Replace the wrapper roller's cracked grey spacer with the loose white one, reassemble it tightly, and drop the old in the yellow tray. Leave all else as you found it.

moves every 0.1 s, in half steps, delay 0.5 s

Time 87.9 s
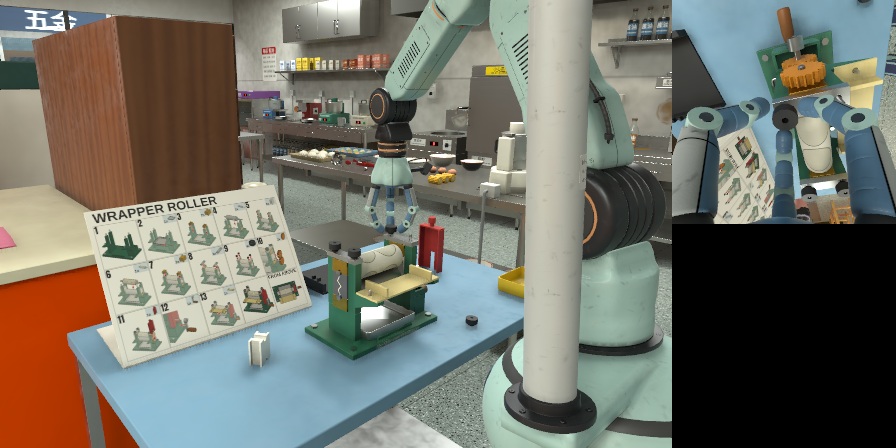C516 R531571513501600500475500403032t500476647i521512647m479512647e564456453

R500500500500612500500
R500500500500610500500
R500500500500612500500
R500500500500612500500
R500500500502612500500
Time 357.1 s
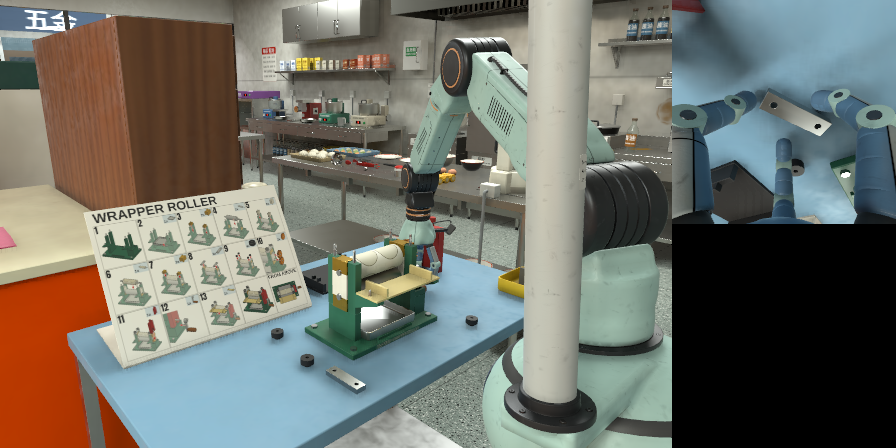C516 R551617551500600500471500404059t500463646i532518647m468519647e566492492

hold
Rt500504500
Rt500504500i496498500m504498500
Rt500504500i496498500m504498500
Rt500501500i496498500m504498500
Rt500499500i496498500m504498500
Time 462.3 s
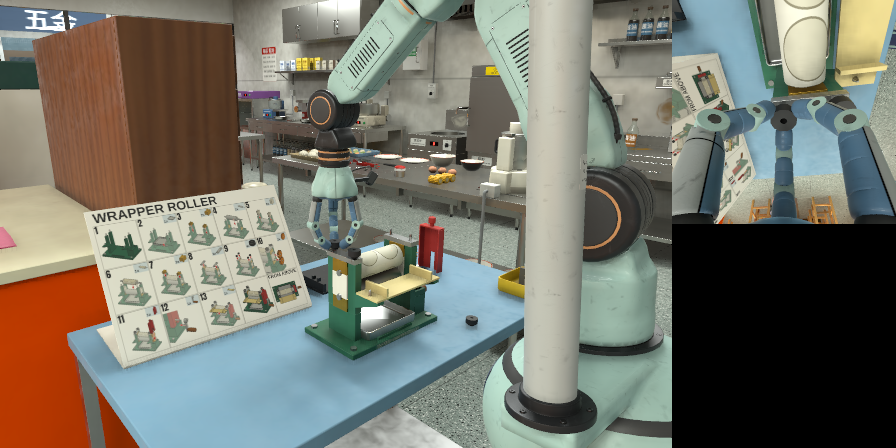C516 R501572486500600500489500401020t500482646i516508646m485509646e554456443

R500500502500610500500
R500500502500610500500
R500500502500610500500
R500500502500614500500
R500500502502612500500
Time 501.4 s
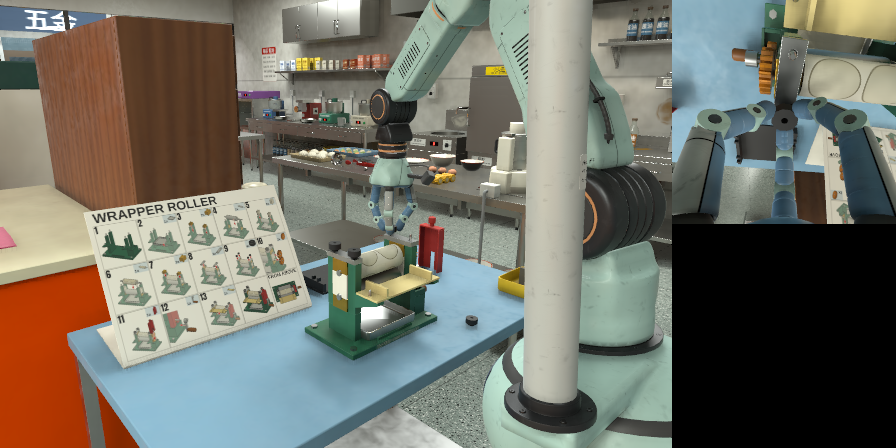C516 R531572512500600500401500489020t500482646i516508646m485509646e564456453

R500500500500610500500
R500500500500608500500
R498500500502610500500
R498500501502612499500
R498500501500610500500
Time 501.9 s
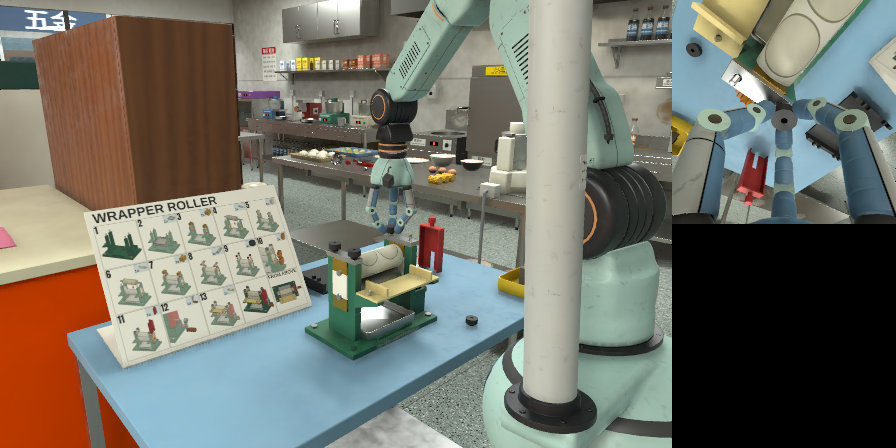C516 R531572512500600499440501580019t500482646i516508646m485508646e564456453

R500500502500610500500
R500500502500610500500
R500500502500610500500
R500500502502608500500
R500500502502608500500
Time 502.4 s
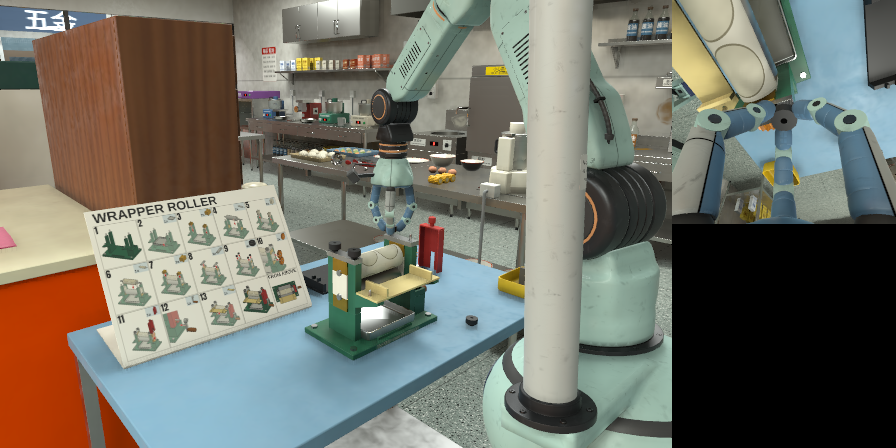C516 R531572512500600500537500593020t500482646i515508646m484508646e564456453

R500500502500610500500
R500500502500612500500t500506497i492496496m508496496
R500500502500608498500t500502499i497499499m503499499
R500500502500602498500t500499500i501500500m499500500
R500500502502564500500t500497500i503501500m497501500
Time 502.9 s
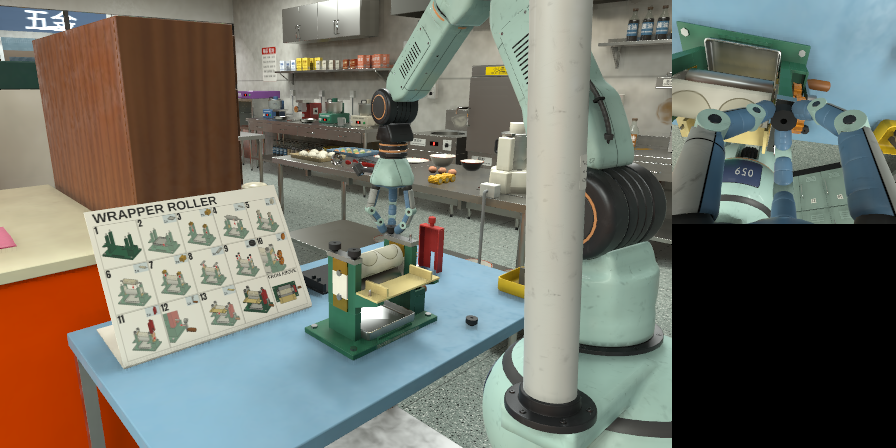C516 R531572512499600500600501507020t500482646i515509646m484508646e565456453

R500500500502524500500t500495500i504502500m496501500
hold
Rm498501500
R500500500500492500500m499501500
R500500500500452500500t500499500i501501500
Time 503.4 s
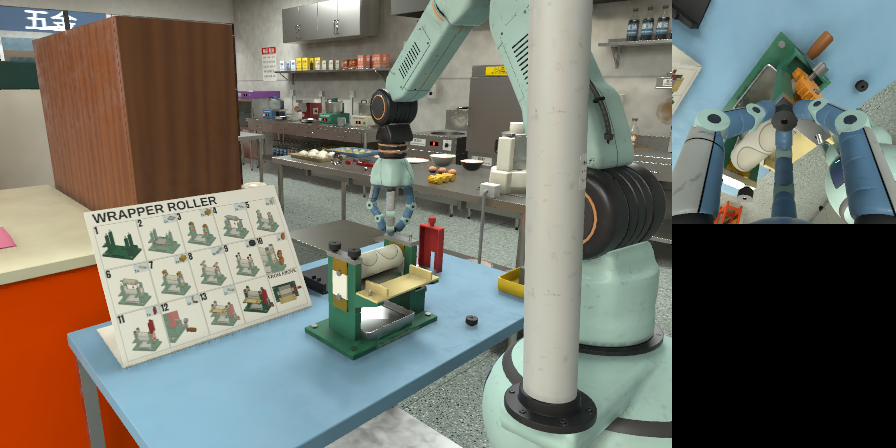C516 R531572513500600500570500428022t500481646i517509647m483510647e565456453

R500500500498412500500m500501500
R500500500498394500500
R500500500500388500500
R500500500500388500500
R500500500500390500500
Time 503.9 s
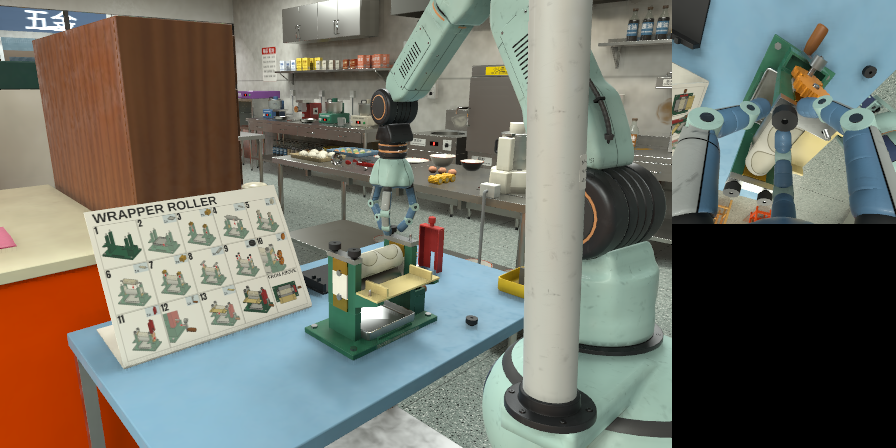C516 R531572512500600501571501430030t500477646i520511647m479511647e565456453

R500500500500388500500
R500500500500390500500
R500500500498390500500
R500500500498390500500
R502500500500388500500
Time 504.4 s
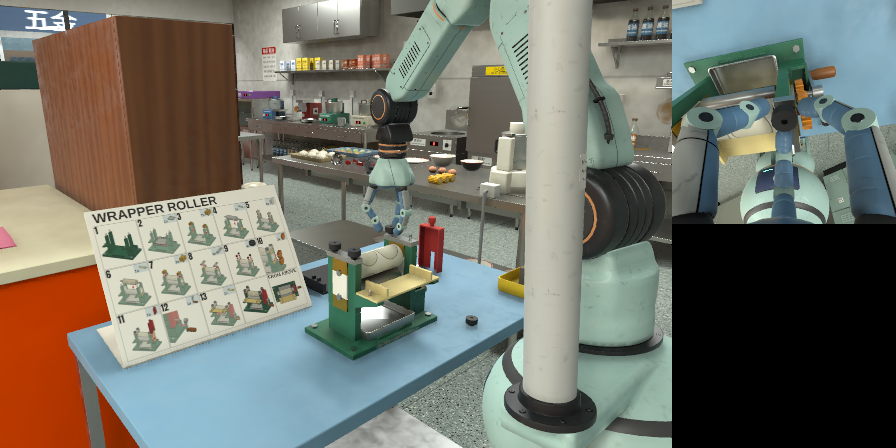C516 R531572512500600500597500523031t500476646i521512647m480512647e564456453

R502500500500388500500
R500500500498390500500
R498502500498390500500
R500502500500388500500
R500500500500388500500
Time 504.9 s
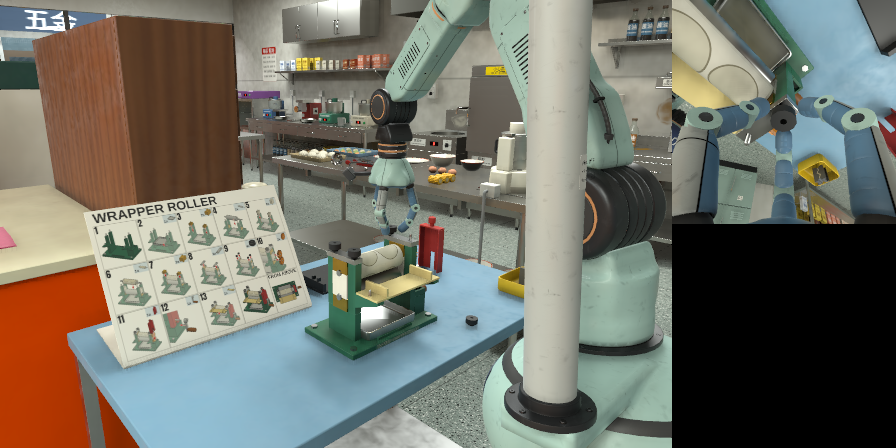C516 R531572512500600500529500596031t500476646i521512647m480512647e565456453

R500498500500390500500
R500500500498390500500
R500500500498388500500
R500500500500390500500
R500500500500390500500
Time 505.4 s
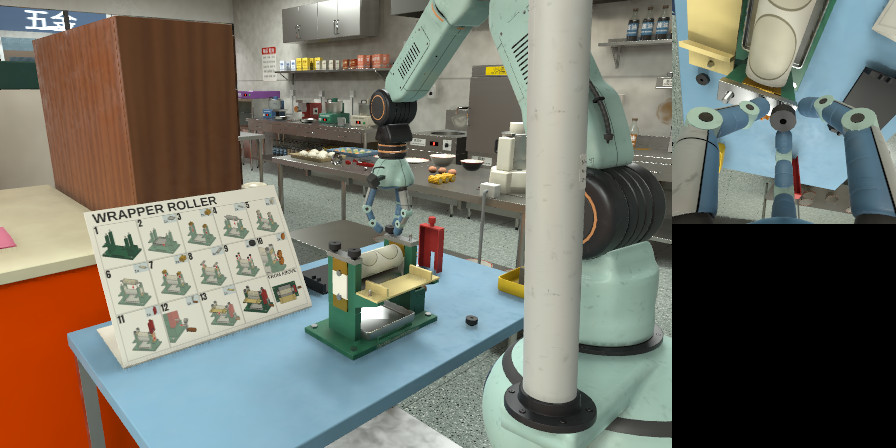C516 R531572512500600500432500573031t500476646i521512647m480512647e564456453

R500500500500388500500
R500500500500390500500
R500500500500390500500
R500500500500388500500
R500500500500388500500t500504500i496497500m505498500
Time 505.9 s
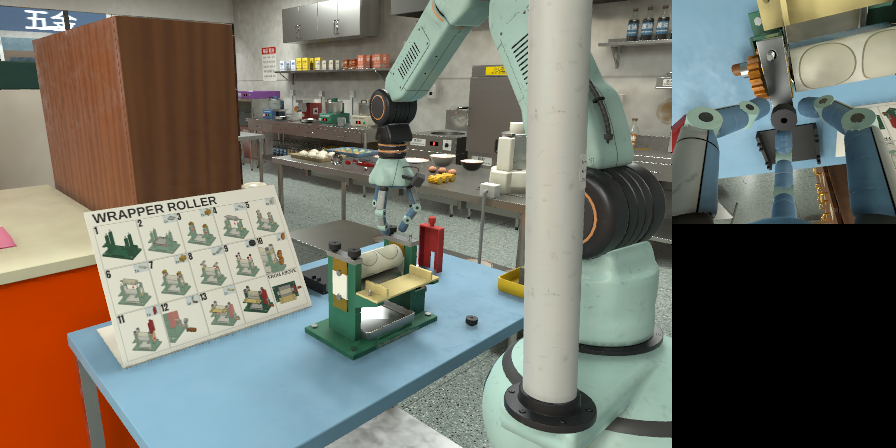C516 R531572512500600500402500478031t500476646i521512647m480512647e564456453

R500500500500390500500
R500500500500398500500t500504500i496497500m505497500
R500500500500434500500t500504500i495498500m505497500
Rt500504501i499500500m501500500
Rt500504500
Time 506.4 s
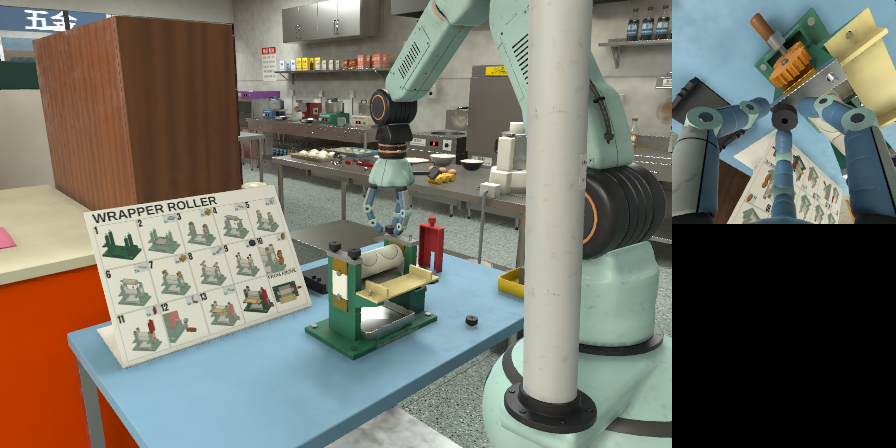C516 R531572512500600500481500402030t500477646i520512647m480511647e564456453

R500500500500500500500t500501499i496497498m505498498
Rt500504497i491494496m510494495
R500500500500508500500t500507496i487492494m514492493
R500500502500546500500t500508496m514493493
R500500502500588500500i488493494
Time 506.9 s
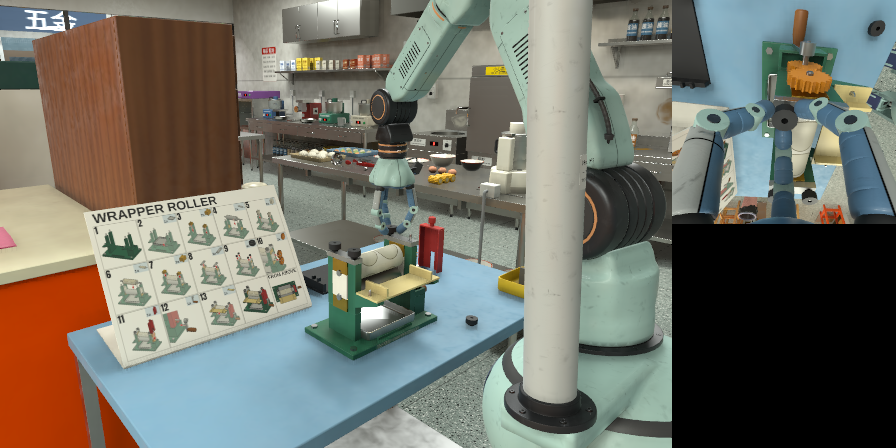C516 R531572512500600500529500404022t500482647i517510647m483509648e565456453

R501500502500608500500m512493494
R502500500500612500500m512492494
R500500500500614500500
R500500500500612500500
R500500500500612500500
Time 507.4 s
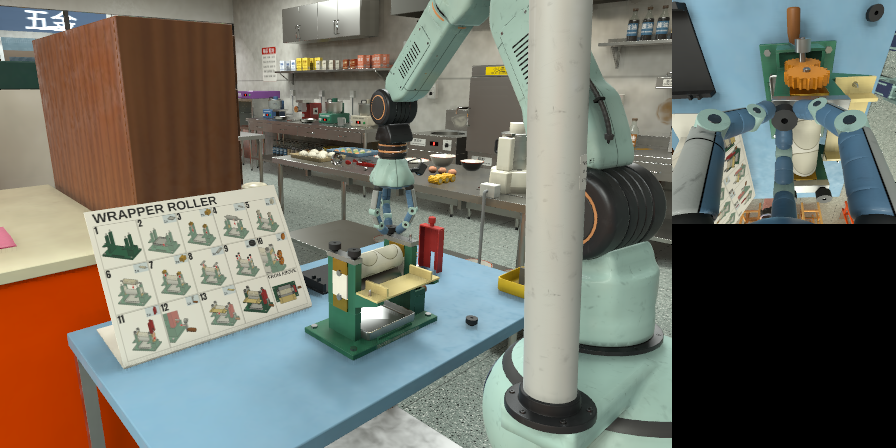C516 R531572512500600500496500400020t500483646i516509647m485509647e564456453

R500500500500610498500
R500500500500610498500i487495494m511492494
R500500500500610500500
R500500500502612500500
R500500500500614500500
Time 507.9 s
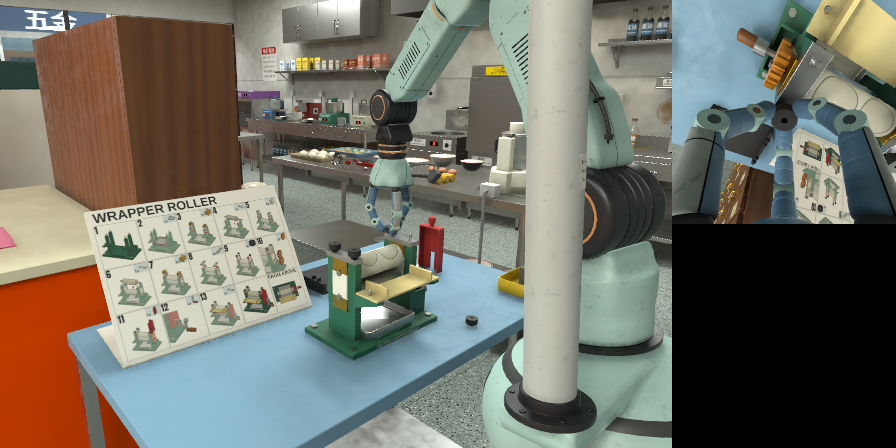C516 R531572512500600500407500463020t500482646i516509647m485509647e564456453

R500500500500610500500
R500500500500612500500
R500500500502610500500
R500500500502612500500
R498500500500612500500
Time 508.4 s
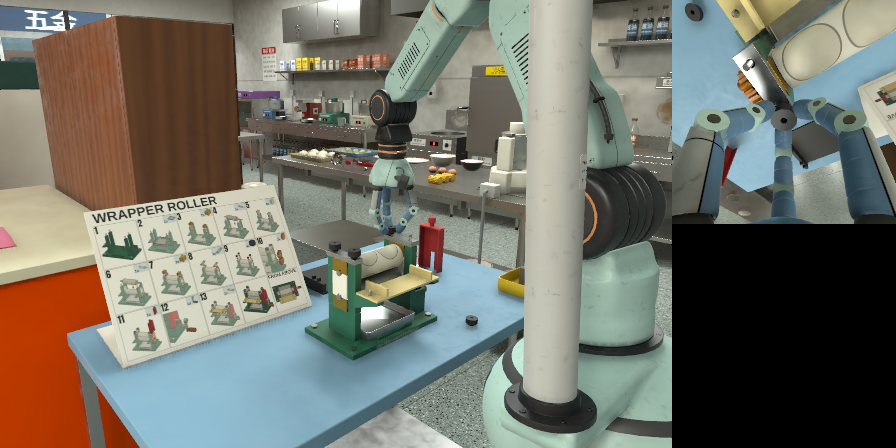C516 R531572512500600500415500553019t500482646i516509647m485508647e564456453

R498500500500612500500
R500500500500610500500
R500500500500612500500
R498500500500612500500
R498500501502610500500
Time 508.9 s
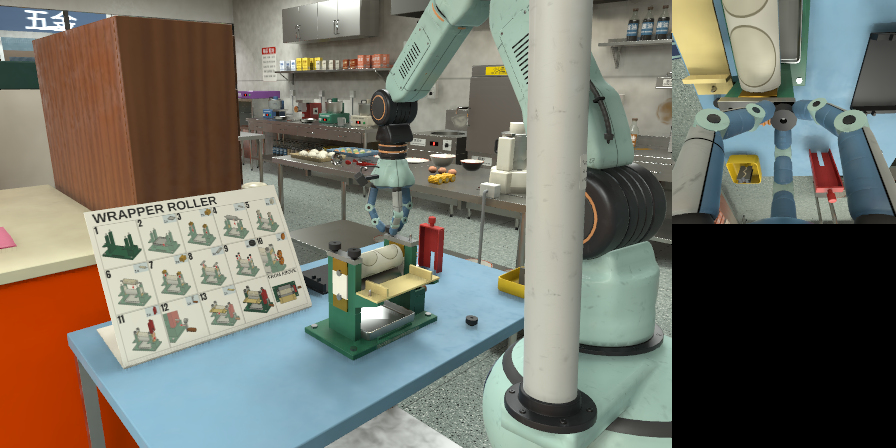C516 R531572512500600500514500599020t500482646i515509647m484508647e564456453

R498500501502612500500
R498500501500610500500
R500500502500614500500
R500500502502614500500t500506497i492495496m510495495
R498500501502610500500t500502499i497498499m504498499
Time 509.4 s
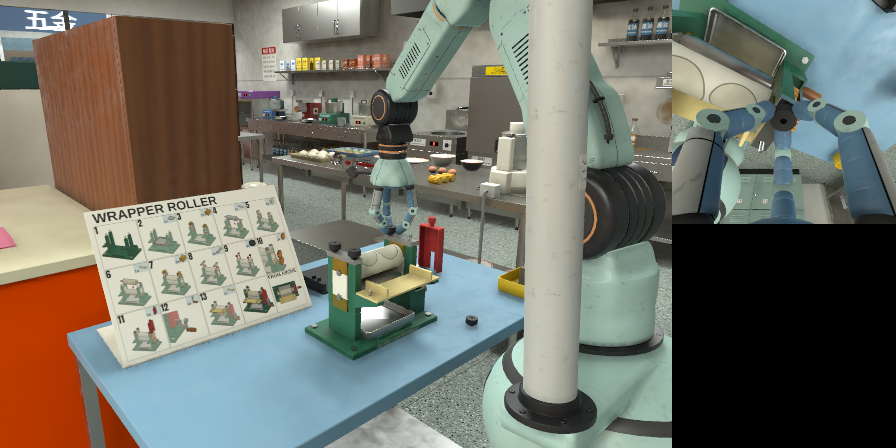C516 R531572512500600500592500538020t500482646i515509646m484508647e564456453

R498500501500604500500t500499500i501500500m499500500
R500500502500566500500t500496500i502502500m497501500
Rt500495500i503502499m496501499
hold
R500500500500500500500t500499500m498501500
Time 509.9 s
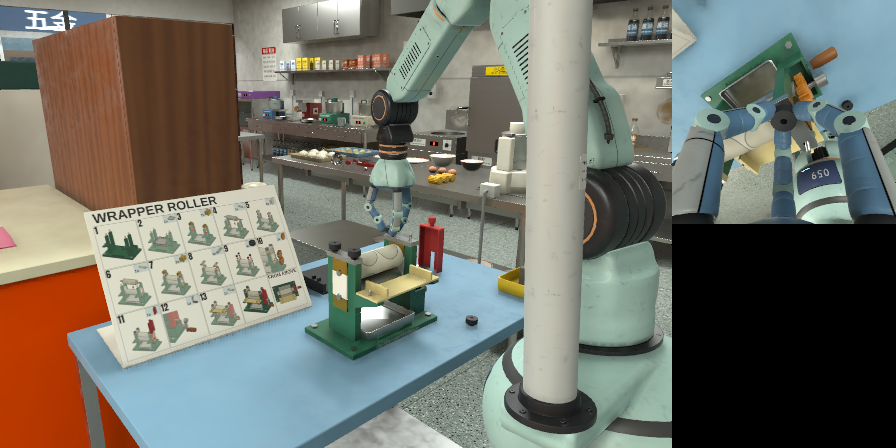C516 R531572512499600500585501448020t500482646i515510647m484509647e565456453

R500500500500494500500t500499500i502501500m498502500
R500500500500454500500m499502500
R500500500500412500500t500499501
R500500500500394500500
R500500500500390500500
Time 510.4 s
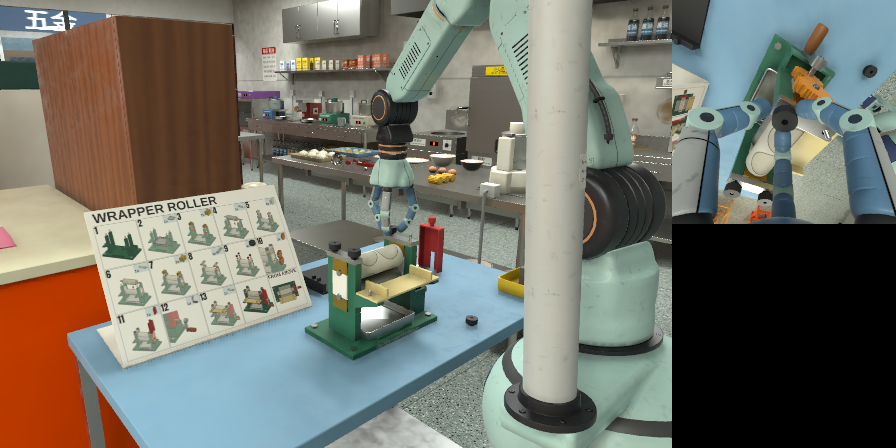C516 R531572513499600500566501425029t500477646i519512646m480510647e565456453

R500500500500388500500i501500500
R500500500500388500500
R500500500500390500500
R500500500500388500500
R500500500498388500500
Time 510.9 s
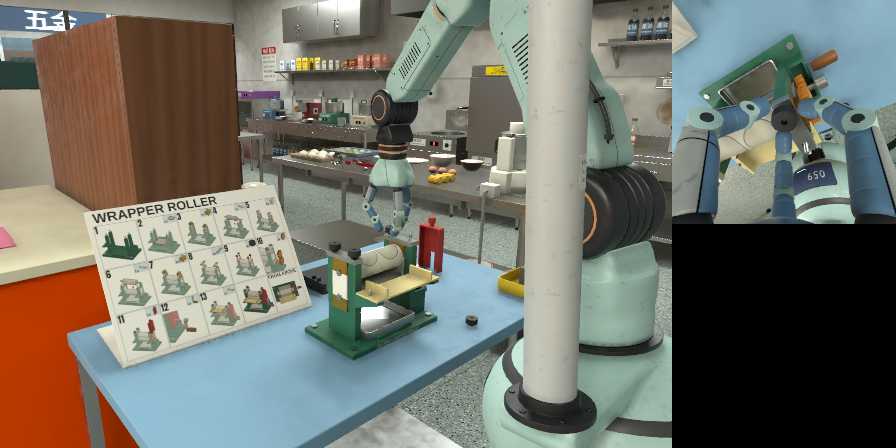C516 R531572513499600500600501491032t500476647i520512646m479512647e565456453

R500500500498388500500
R500500500500388500500
R500500500500388500500
R500500500500388500500
R500500500500390500500
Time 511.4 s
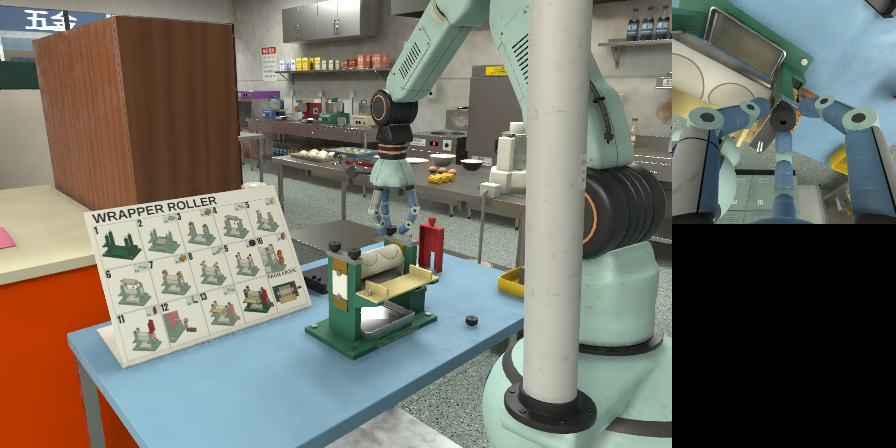C516 R531572512500600500550501587032t500476647i521512646m479512647e564456453

R500500500500390500500
R500500500498390500500
R500500500498390500500
R500500500500388500500
R500500500500390500500
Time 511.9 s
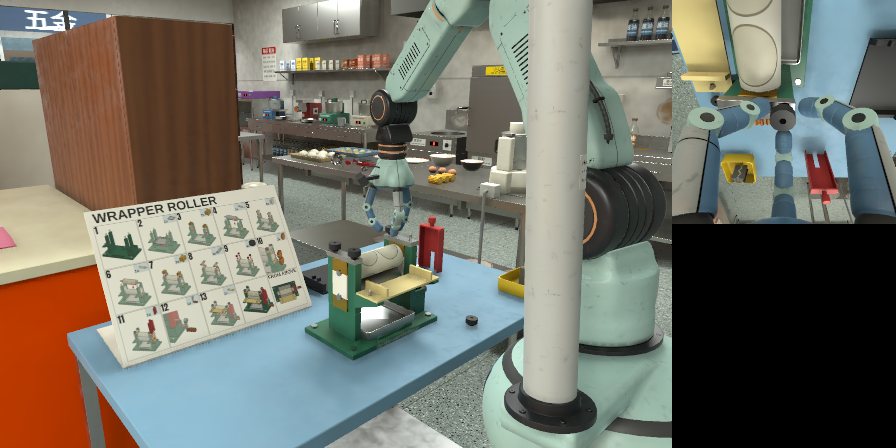C516 R531572512500600500449500586032t500476647i521512646m479512647e564456453

R500500500500390500500
R500500500500388500500
R500500500500388500500
R500500500500390500500
R500500500500390500500
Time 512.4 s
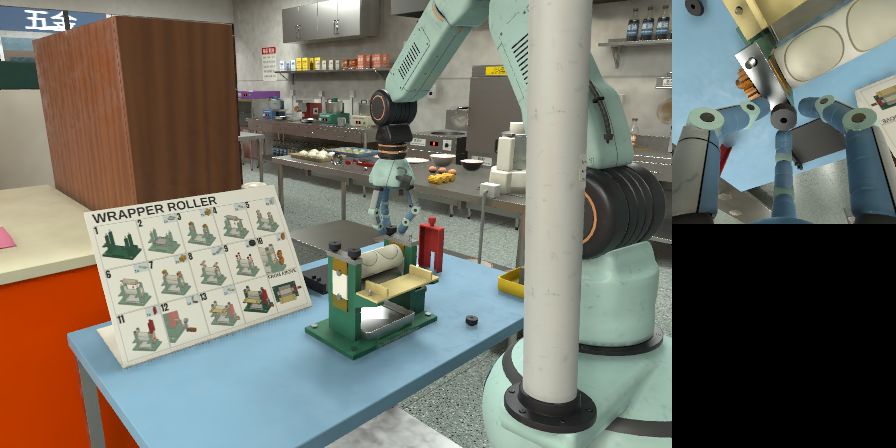C516 R531572512500600500401500511032t500476647i521512646m479512647e564456453

R500500500500390500500
R500500500500390500500t500505500i496498500m505498500
R500500500500388500500
R500500500500396500500t500505500i496498500m505497500
R500500500500436500500t500505500i496497500m505497500
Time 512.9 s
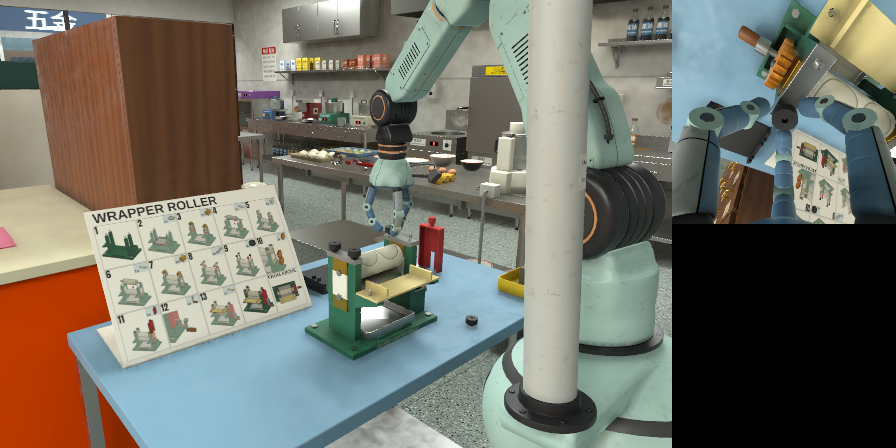C516 R531572513500600500441500419032t500476647i521512646m479512647e564456453

R500500500500478500500t500505500i501499500m505497500
Rt500502499i499498499m503499499
Rt500504497i494496497m507497496
R500500500500508500500t500505497i492496497m507496496
R500500500500546500500i492496497m508496496
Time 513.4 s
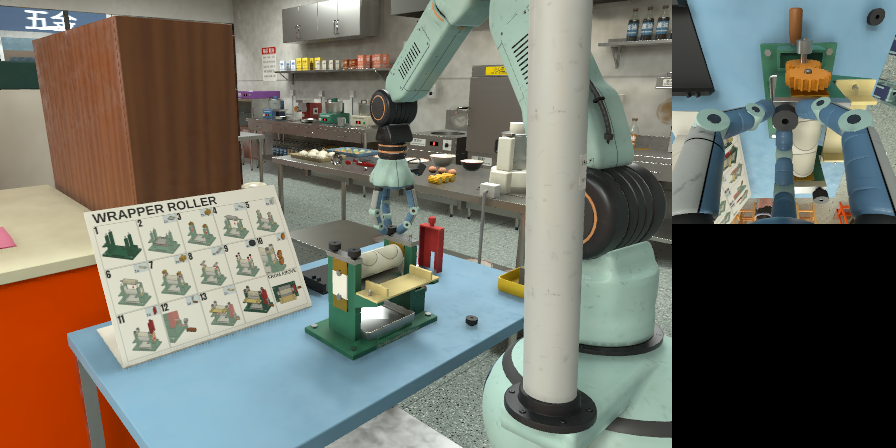C516 R531572512500600500528500404022t500482647i517511647m483509647e564456453

R500500500500588500500t500506498m508495496
R500500500500608500500t500506497i491497496
R500500500500614500500t500507497i490497496m509494495
R500500500500612498500t500508496i488497495m510493494
R500500500500610498500i488496495
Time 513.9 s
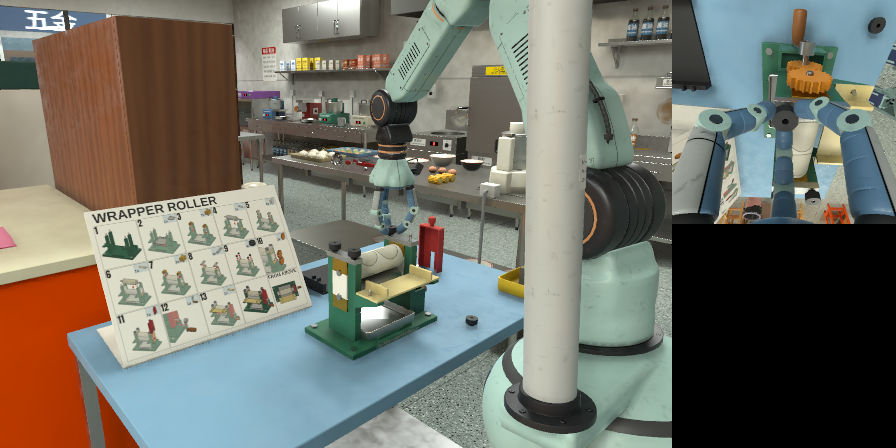C516 R531572513500600500514500401021t500483646i517509646m485509647e564456453

R498500500502610500500
R498498500502612500500
R498498500500612500500
R498500501500610500500
R500500502500610500500i488498495
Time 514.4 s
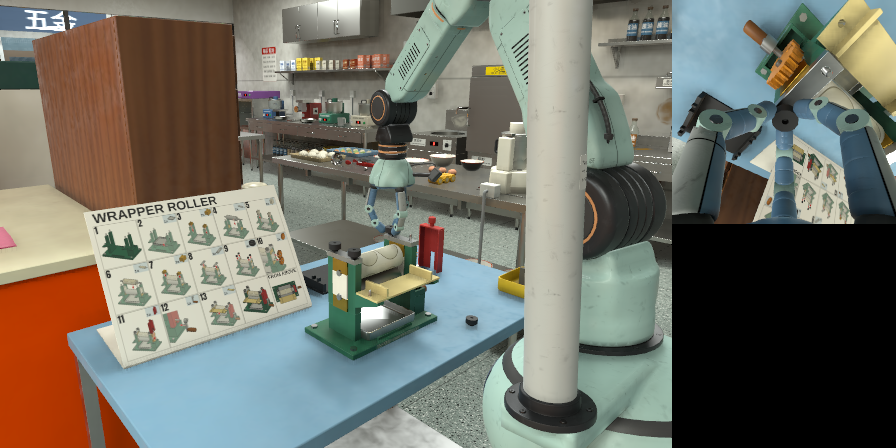C516 R531572513501600500422500437020t500483646i517509646m485509646e564456453

R500498502502610500500
R500498502502610500500
R498500501500612500500
R500500502500612500500
R500498502502612500500
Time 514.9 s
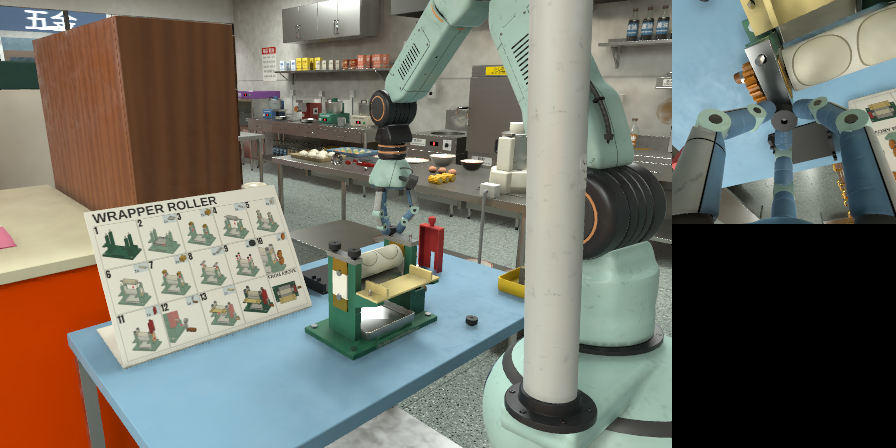C516 R531573512501600499407501536020t500483646i517509646m485508646e564457453

R500498502502612500500
R500500502500610500500
R500500502500610500500
R500498502502610500500
R500498502502612500500
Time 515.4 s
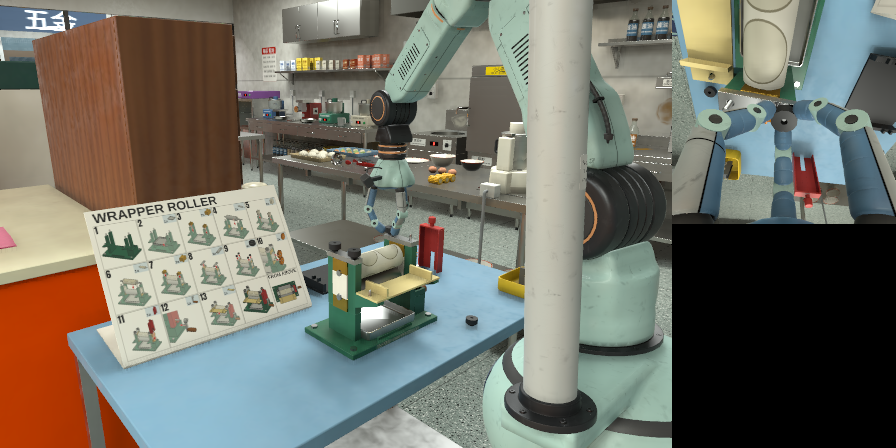C516 R531573512500600500485501599020t500483646i516509646m484508646e564456453

R501500502500614500500
R501500502500610500500
R500498500500610500500i491497496m512495495
R500498500502612500500
R502500500500610498500t500506498i493497497m509496496
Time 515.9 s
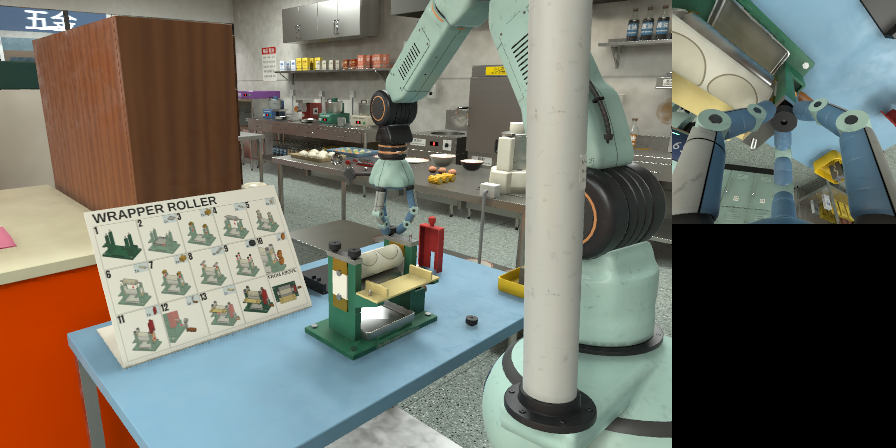C516 R531573512500600500578500563020t500483646i515510646m483508646e564456453

R500500500500612500500t500502499i497499499m503498498
R500500500500606500500t500499500i501501500m499500500
R500498500500564500500t500496500i502502500m497501500
R500500500500524500500t500495500i503502500m496501500
hold
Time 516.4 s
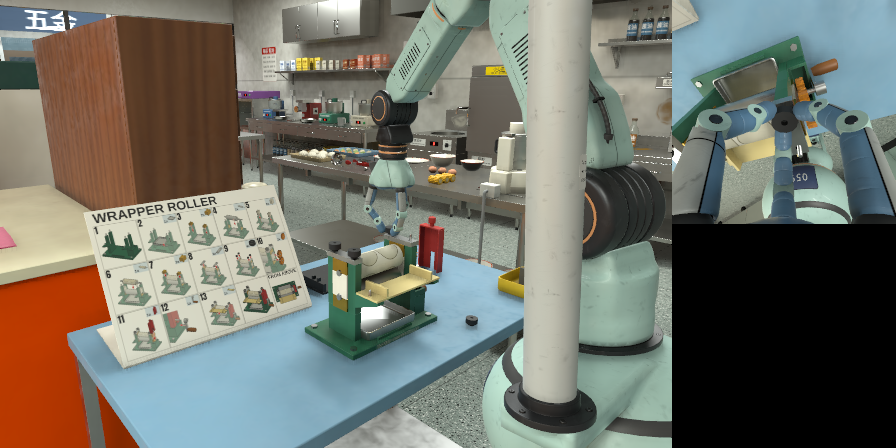C516 R531573513500600500590500455020t500483646i515510646m483509647e564456453

Rm498501500
R500500500500492498500t500498500i501500500
R500500500500452500500i501500500m500501500
R500500500500412500500i501500500m500501500
R500500500500394500500i501500500m500501500
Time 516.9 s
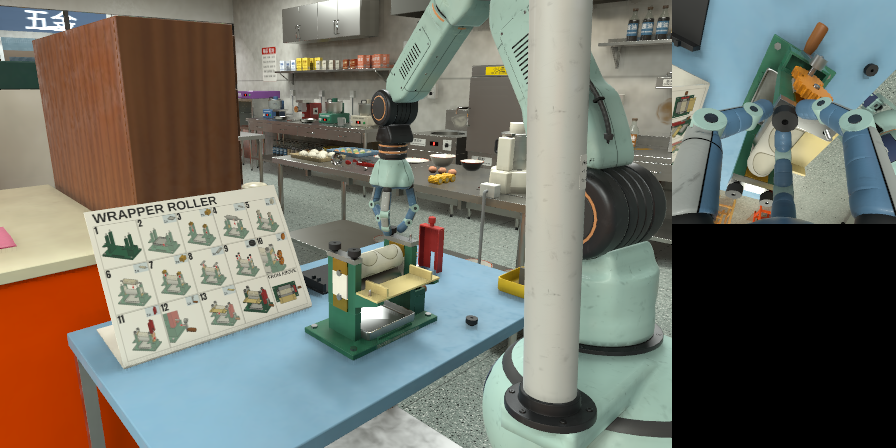C516 R531573513499600500565501424028t500478646i519512646m480510647e564456453

R500500500500390500500
R500500500500388500500
R500500500500388500500
R500500500498386500500
R500500500498388500500
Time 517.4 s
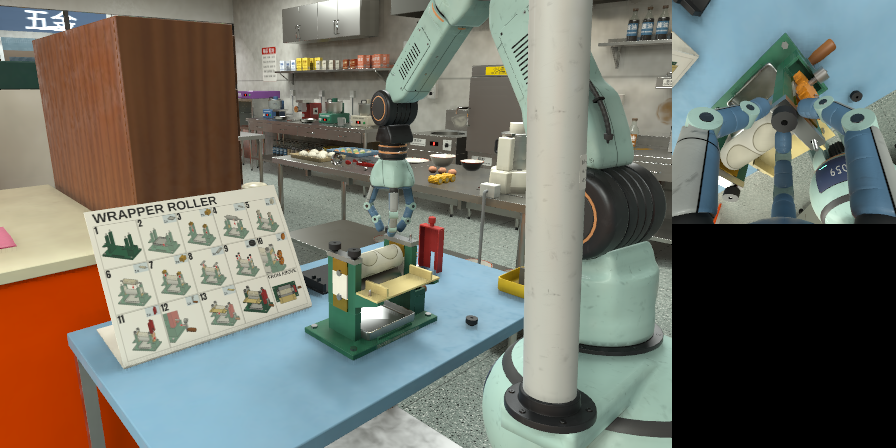C516 R531573513500600500598500479031t500476646i520512646m479511647e564456453

R500500500500390500500
R500500500500390500500
R500500500500388500500
R500500500498388500500
R500500500498388500500
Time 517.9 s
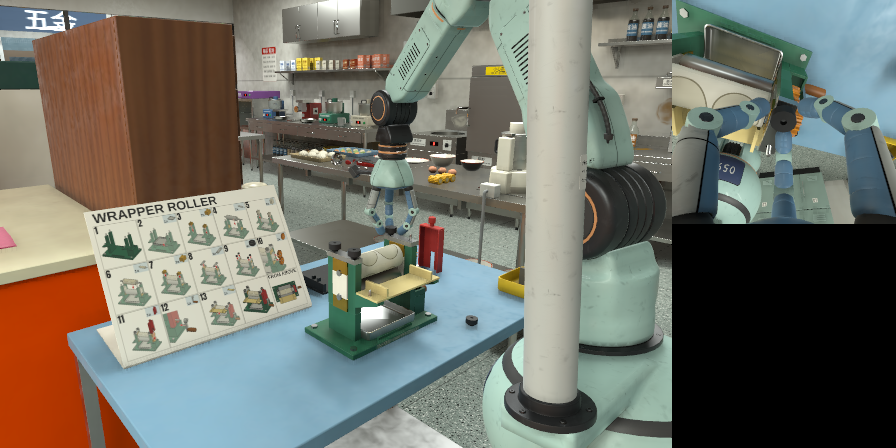C516 R531573513500600500567500574031t500476646i520512646m479512647e564457453

R500500500500390500500
R500500500500390500500
R500498500498388500500
R500500500498390500500
R500500500500388500500
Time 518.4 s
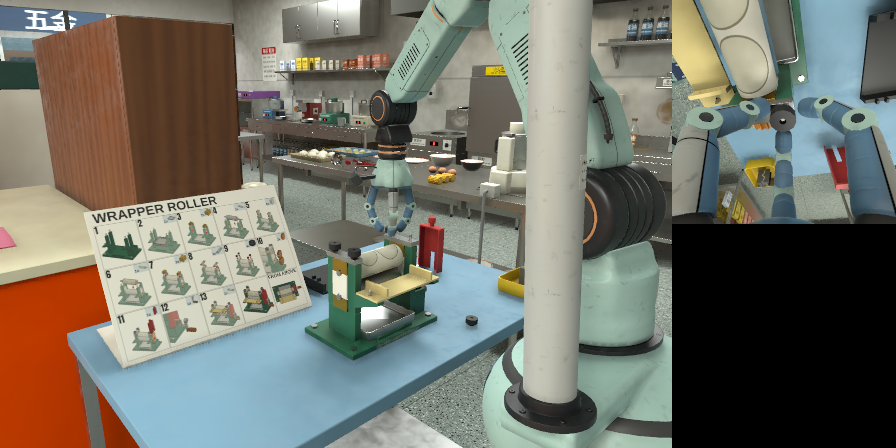C516 R531573512500600500479500598031t500476646i520512646m479512647e564457453

R500500500500390500500
R500500500500390500500
R500500500500388500500
R500500500500388500500
R500500500500388500500
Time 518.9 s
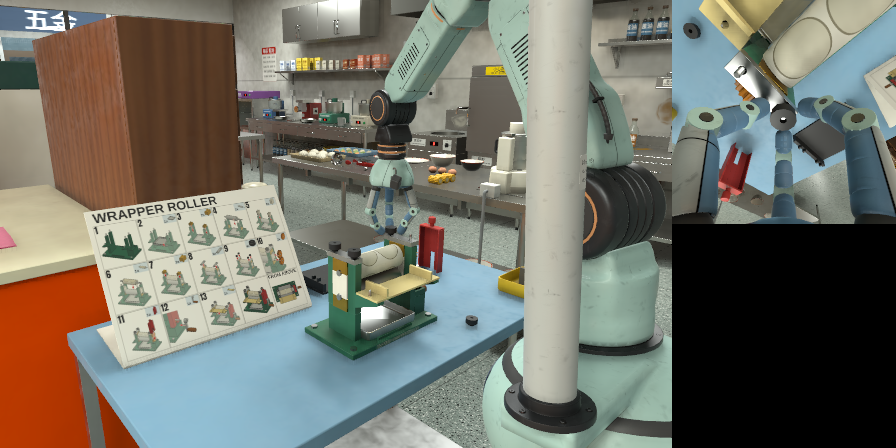C516 R531573513500600500405500531031t500476646i520512646m479512647e564456453

R500500500498388500500
R500500500500388500500
R500500500500388500500t500504500i496498500m505498500
R500500500500388500500
R500500500500396500500t500504500i496498500m505497500
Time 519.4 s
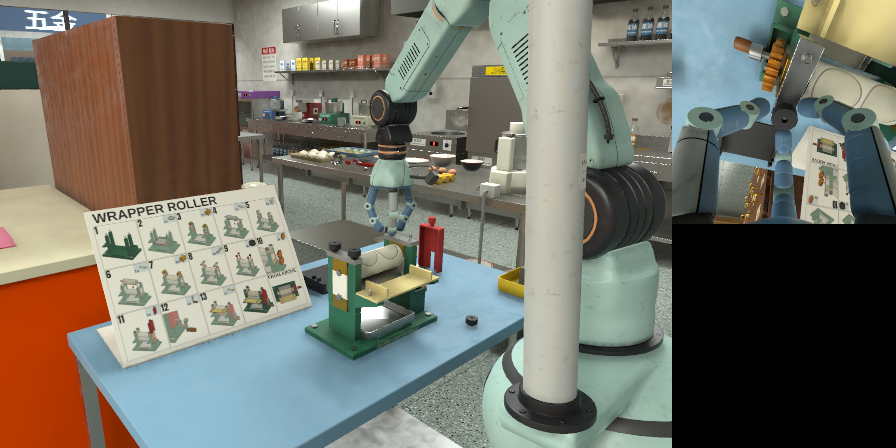C516 R531573513500600500425500434031t500476646i520512646m479512647e564456453

R500500500500434500500t500504500i500499500m505497500
R500500500500476500500t500504500i501500500m505497500
Rt500504500m501500499
Rt500502499i496497498m505498497
R502500500500508500500t500504497i492495496m509495495
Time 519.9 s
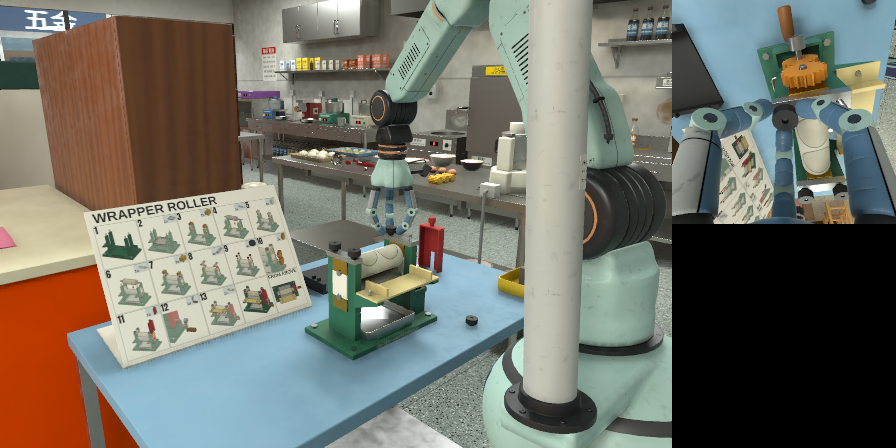C516 R531573512500600500518500402024t500480646i517511647m483510647e564456453

R502500499500548500500t500507496i488493495m513493494
R500500500500590500500t500505498i493496498m509495496
R500500500500608500500t500506497i492497497m510495495
R502500500500612500500t500507497i491496496m510494495
R500500500500612500500t500508496i489496495m511493494
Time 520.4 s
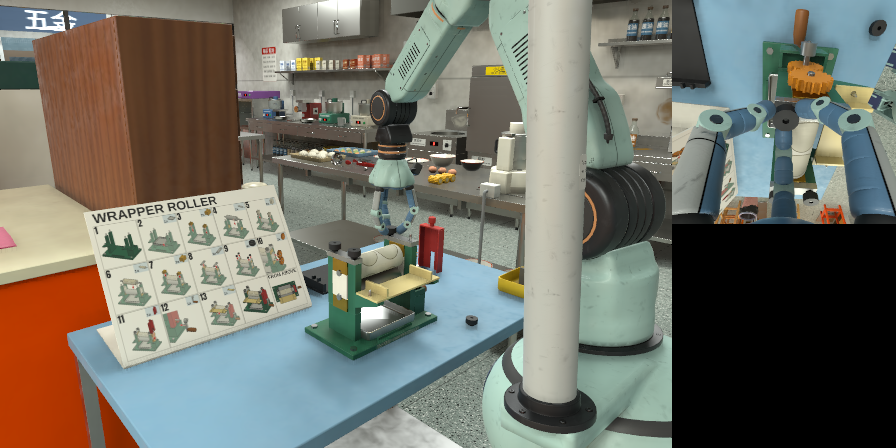C516 R531573513500600500527500404021t500482646i517510646m484509647e564456453

R500500500500610498500
R500500500500610498500
R500500500500610500500t500507497
R500500500502610500500
R500500500502610500500
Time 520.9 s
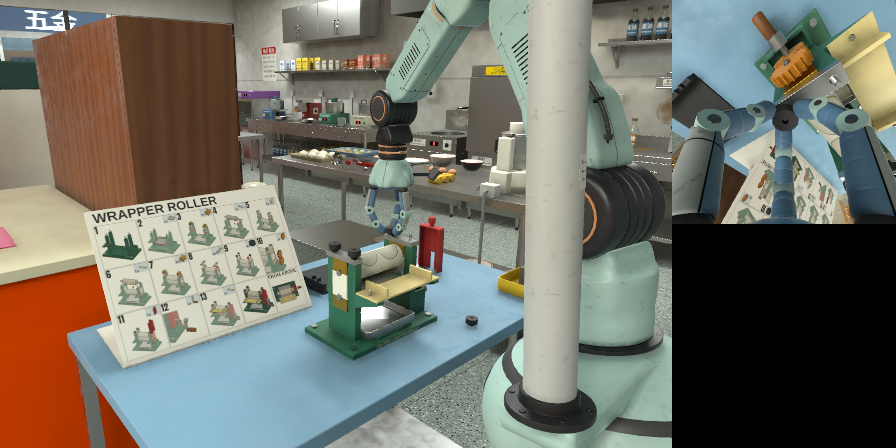C516 R531573513500600500437500423019t500482646i517509646m485508647e564456453

R498500500500612500500
R498500500500612500500
R498500500500612500500
R498500500500610500500
R498500500502610500500
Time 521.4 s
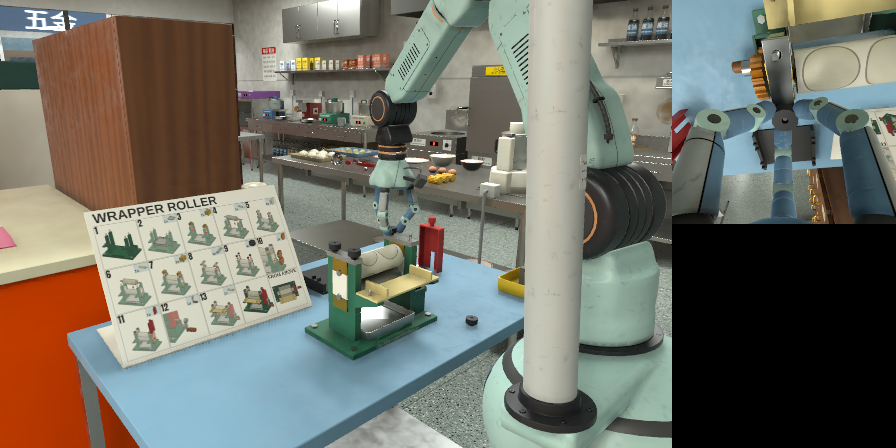C516 R531573513501600500401500515019t500482646i516509646m485507646e564456453

R498498501502612500500
R498498501500610500500
R498500501500610500500
R498500501502610500500
R498500501502610500500
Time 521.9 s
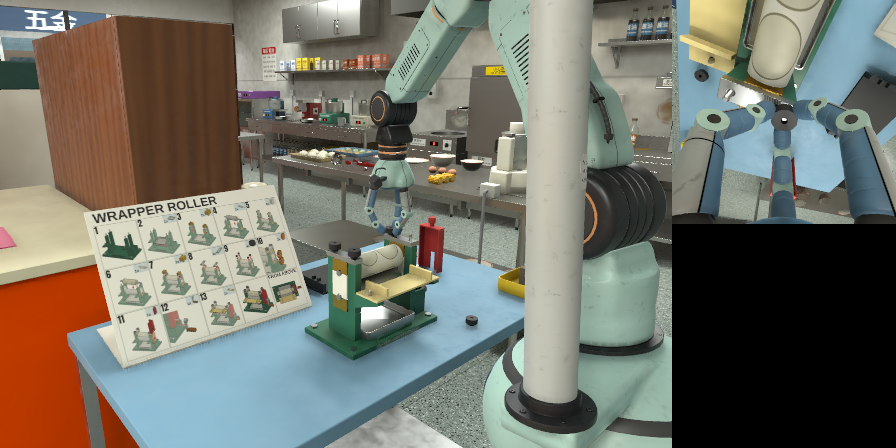C516 R531573512500600500464500593019t500482646i516509646m485507646e564457453

R500500502502612500500
R500500502500612500500
R500500502500612500500
R500500502502612500500t500508496i491495496m512496494
R500500502502612500500
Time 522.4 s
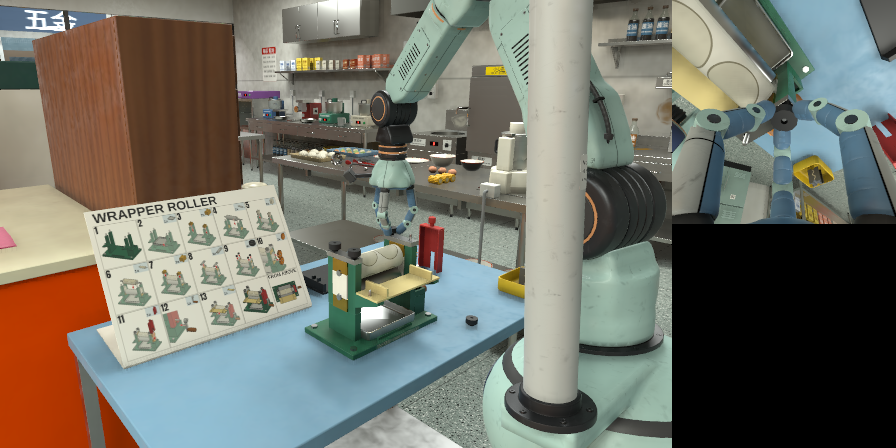C516 R531573512500600500562500578019t500482646i516509646m484507646e564456453

R500500502500612500500t500506497i494496497m509497496
R500500502500612500500t500502499i497499499m503498499
R501500502500604500500t500499500i500501500m499500500
R501498502500564500500t500496500i502502500m497501500
R500500500t500496500i503502500m497501500
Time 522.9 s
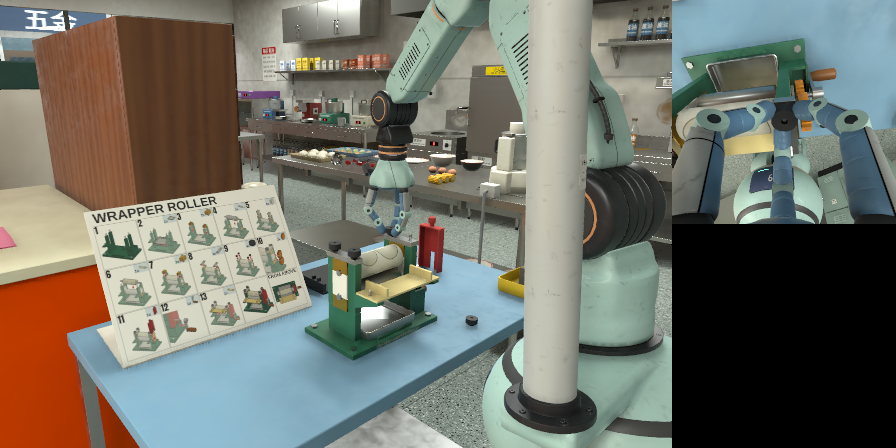C516 R531573512499600500599501486019t500482646i516509646m485507646e564456453

hold
Rm497501500
R500500500500492500500t500499500m498502499
R500500500500454500500t500499501i501501501m499502500
R500500500500412500500
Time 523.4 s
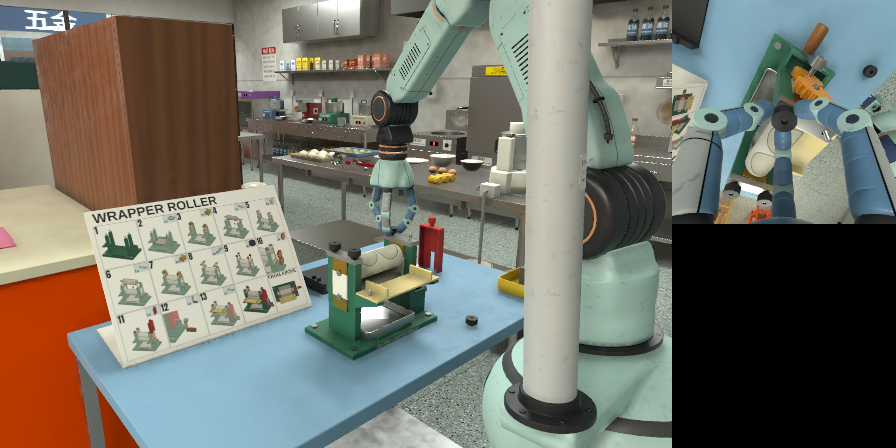C516 R531573513499600500566500425025t500479646i518510646m482509647e564456453

R500500500500392500500i501501500m500501500
R500500500500392500500t500499500i501500500m500501500
R500500500500390500500
R500500500500390500500
R500500500500388500500
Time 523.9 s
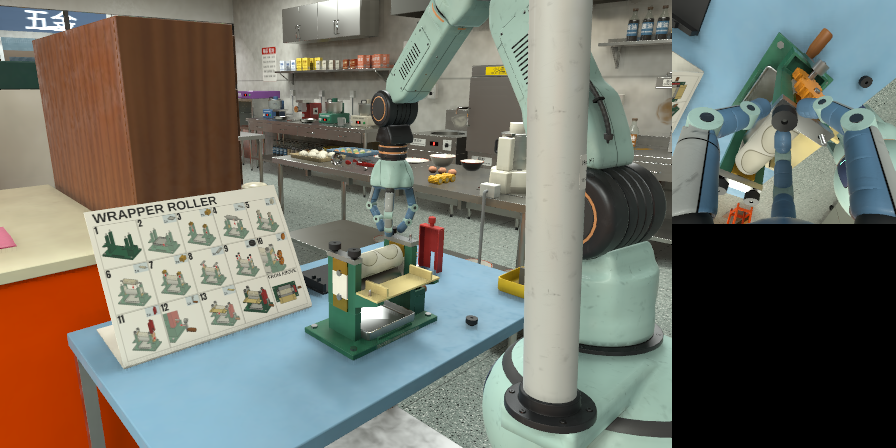C516 R531573512500600500587500451031t500477647i520512647m479511647e564456453

R500500500500386500500
R500500500500390500500
R500500500498390500500
R500500500498390500500
R500500502500390500500
